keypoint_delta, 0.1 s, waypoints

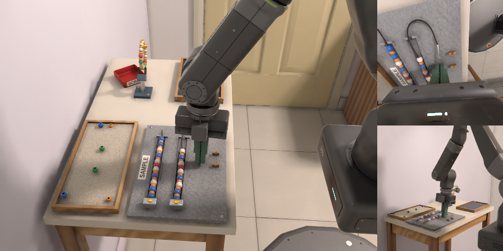R 26 615 595, -2 99 -12, 98 -1 -18, 1. Base. Camera 637, 0 66 75, 100 0 0

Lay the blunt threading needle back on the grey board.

R492508480509501522499501521 B500500500
